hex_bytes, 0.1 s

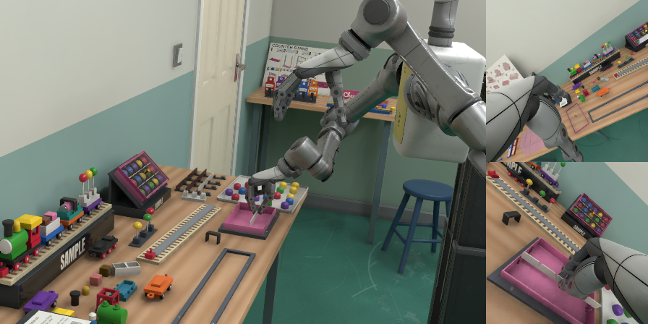R 109 752 2048, -7 100 3, -98 -7 20, 0, tips 17 43 134, 25 56 135, 8 55 135, -11 47 60. L 159 297 1354, 0 100 0, 99 0 -14, 104, tips 9 10 133, 25 -112 135, 6 -113 135, -11 -113 131. Base. Camera 802, 2 28 96, 100 -8 0

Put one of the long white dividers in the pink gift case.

8057FF81E80083B804FEE800800800800800800800800800800800800800800800800800800000800800800800800800800800800800800800800800800
